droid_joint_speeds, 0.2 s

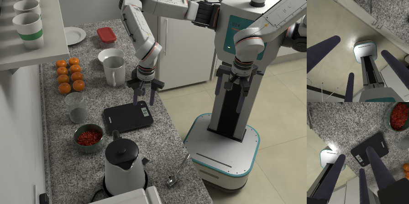R joints 119 51 65 99 68 106 130, 620 -289 213, 3 -9 -100, 86 -50 7, 62. L joints 159 6 31 105 1 -71 57, 524 55 290, 0 0 -100, 0 -100 0, 116. Torso joints 759. Camera 1377 140 1027, -65 -33 -69, -45 89 0

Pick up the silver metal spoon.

[-0.34, -0.48, 0.10, -0.19, 0.08, -0.44, -0.43, 0.54, 0.00, 0.00, 0.00, 0.00, 0.00, 0.00, 0.00, 0.00, 0.000]
